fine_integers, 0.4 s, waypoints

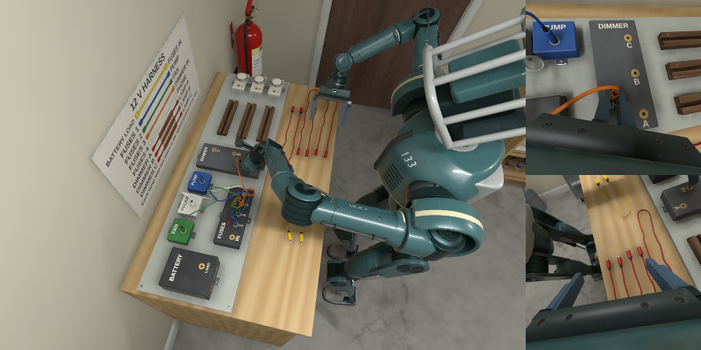R 305 -274 150, 4 62 -79, 100 -9 -2, 110. L 590 -60 68, 54 -20 -82, -34 -94 0, 13. Base. Camera 386 553 1019, 10 -52 -85, -98 -21 1
30515,-27432,15002,-19230,-17528,-6446,11000,58998,-5976,6791,28572,-5050,9023,1263,0,0,0

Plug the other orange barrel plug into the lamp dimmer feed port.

30525,-27429,14993,-19228,-17527,-6444,11000,59186,-5998,5985,28636,-5075,8860,0,13,-6,-2
